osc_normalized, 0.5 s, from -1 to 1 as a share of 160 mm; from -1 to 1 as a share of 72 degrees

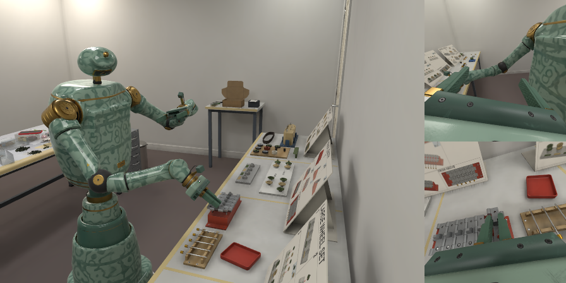R 684 -145 891, 81 0 -59, 0 -100 0, 13. L 361 107 1157, -10 -99 -7, -96 11 -25, 110. Base. Camera 1032 -1188 1469, -32 90 -28, 94 33 -1

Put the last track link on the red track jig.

[0.012, 0.057, -0.051, 0.000, 0.000, 0.000, 1.00, 0.000, 0.000, 0.000, 0.000, 0.000, 0.000, -1.00, 0.000, 0.000, 0.000]
